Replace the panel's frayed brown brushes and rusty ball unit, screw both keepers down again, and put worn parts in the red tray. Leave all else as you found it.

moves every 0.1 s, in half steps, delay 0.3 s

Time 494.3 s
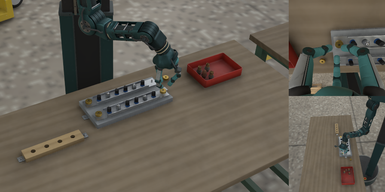C539 R531786635501600500400501500030t500477651i519511652m479512652e458740669

R506500543502462501500t500499500
R506500543502464501500
R505500545501464498500
R506500546501464498500
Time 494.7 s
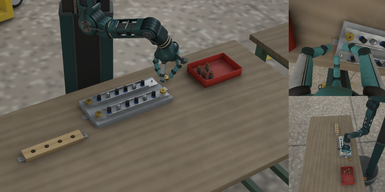C539 R532785644500600500404500472034t500475652i522513653m478513652e457740670

R506502546500464500500
R506508546500462500500
R506520541502464501500
R505530532502468501500
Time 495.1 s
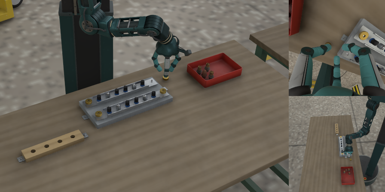C539 R533785654500600500415500448034t500474652i522513653m478513652e458740670

R502532520501478498500
R501530506501490498500
R499520502
R500506500500500500500
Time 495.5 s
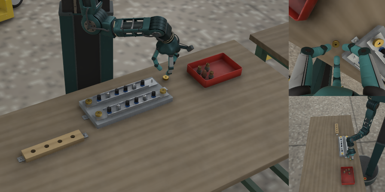C539 R534790662500600500430500428034t500474652i522513653m478513652e460740671

R500500500
hold
R500502500
R501510498
R500518500
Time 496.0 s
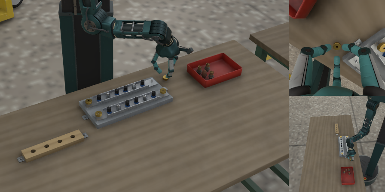C539 R534793662500600500432500427034t500474652i522513653m478513652e460740671

R500524500
R500526500
R500522500
R500514500
